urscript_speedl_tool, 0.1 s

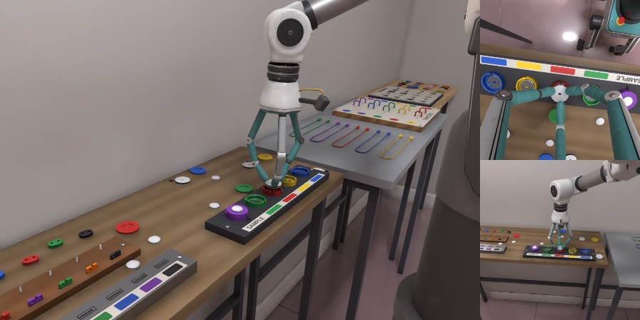R 88 327 766, 0 100 0, -83 1 -56, 21, tips 0 -16 198, 14 9 198, -14 9 199. Base. Camera 374, 2 35 93, 100 -6 0

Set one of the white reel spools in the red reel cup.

speedl(in_tool([-0.008, 0.004, 0.020, 0.00, 0.00, 0.00]), a=5)
rq_move(246)
set_thumb([0.000, 0.000, 0.000])
set_index([0.000, 0.000, 0.000])
set_middle([0.000, 0.000, 0.000])
set_base([0.000, 0.000, 0.00])
